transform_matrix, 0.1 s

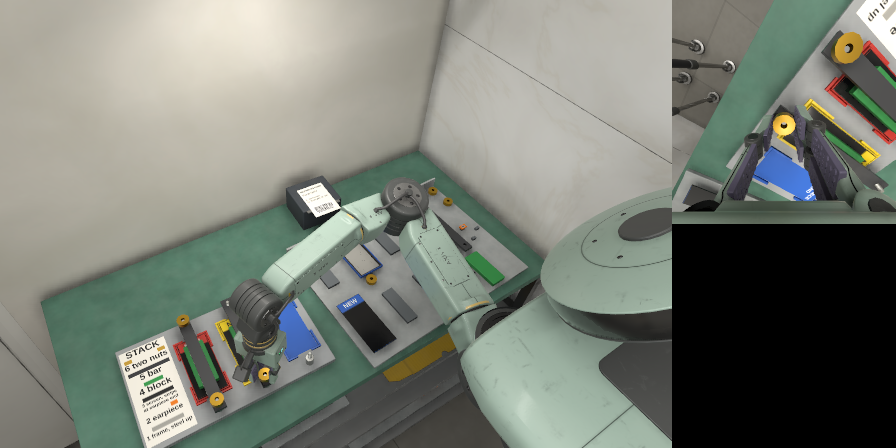R 511 323 68, 0 1 -100, 82 58 0, 26. Base. Camera 62 479 1021, 56 -39 -73, -53 -84 4
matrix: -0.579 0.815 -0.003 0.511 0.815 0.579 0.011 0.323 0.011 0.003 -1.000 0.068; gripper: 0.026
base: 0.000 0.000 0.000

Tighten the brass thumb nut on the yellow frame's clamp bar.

matrix: -0.106 0.994 -0.003 0.511 0.994 0.106 0.002 0.322 0.002 -0.003 -1.000 0.068; gripper: 0.024
